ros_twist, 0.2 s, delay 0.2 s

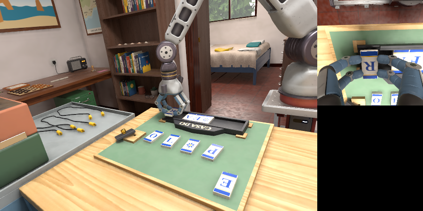R 569 -430 35, 0 0 -100, 0 100 0, 30, tips 18 -24 130, 18 22 130, -18 22 129, -18 -24 130. Base. Camera 1200 -4 369, -73 -58 -36, -58 81 -12

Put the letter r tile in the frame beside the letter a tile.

twist: {linear: {x: 0.000, y: -0.001, z: -0.031}, angular: {x: 0.00, y: 0.00, z: 0.00}}
gripper: {position: 0.015}
thumb: {thumb_x: 0.000, thumb_y: -0.032, thumb_z: 0.012}
index: {index_x: 0.000, index_y: 0.049, index_z: 0.024}
middle: {middle_x: 0.000, middle_y: 0.047, middle_z: 0.024}
ring: {ring_x: 0.000, ring_y: -0.054, ring_z: 0.026}
cmd_vel: {linear: {x: 0.000, y: 0.000}, angular: {z: 0.00}}
